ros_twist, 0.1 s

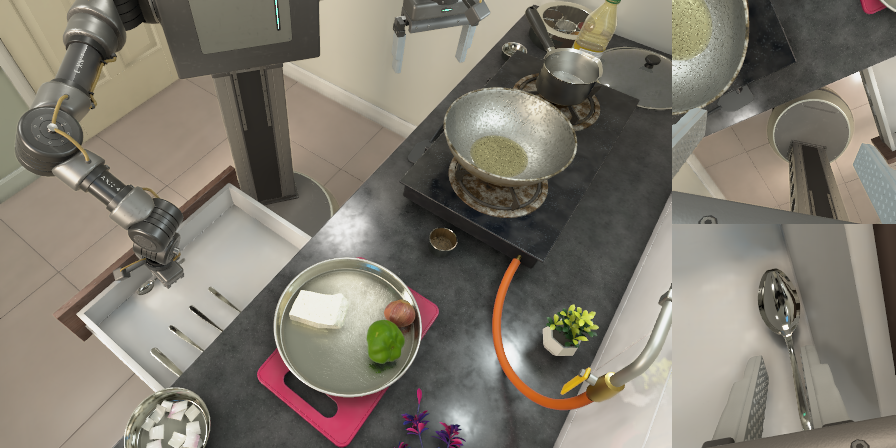R 494 -321 22, -20 -22 -95, -80 -53 29, 26. L 491 290 530, 0 0 -100, 0 -100 0, 110. Camera 1138 -60 1053, -55 15 -82, 26 97 1

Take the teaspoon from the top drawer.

right_twist: {linear: {x: 0.003, y: -0.010, z: -0.012}, angular: {x: 0.00, y: 0.00, z: 0.00}}
right_gripper: {position: 0.026}
left_twist: {linear: {x: 0.000, y: 0.000, z: 0.000}, angular: {x: 0.00, y: 0.00, z: 0.00}}
left_gripper: {position: 0.110}
